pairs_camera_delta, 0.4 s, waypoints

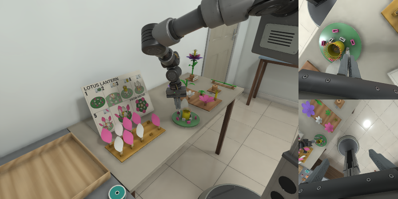R 594 -443 816, 0 87 49, 99 -8 14, 110. L 172 43 1031, 18 88 44, -96 6 28, 5. Base. Camera 623, 0 -87 -49

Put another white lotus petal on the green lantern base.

R: position x=+0 y=+0 z=+0 | L: position x=+0 y=+7 z=+4 grip=-5 | base forward=+0 left=+0 turn_left=+0.0
